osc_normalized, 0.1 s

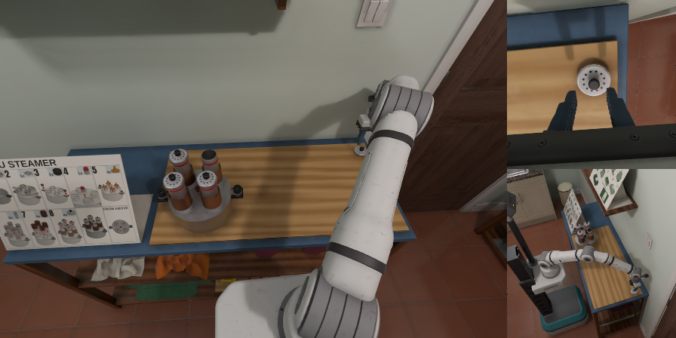R 664 -381 82, 0 0 -100, -4 -100 0, 38. Base. Camera 1 141 753, 64 -6 -77, -10 -100 0

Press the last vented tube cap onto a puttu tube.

[-0.001, -0.004, -0.007, 0.000, 0.000, 0.000, 0.30, 0.000, 0.000, 0.000]
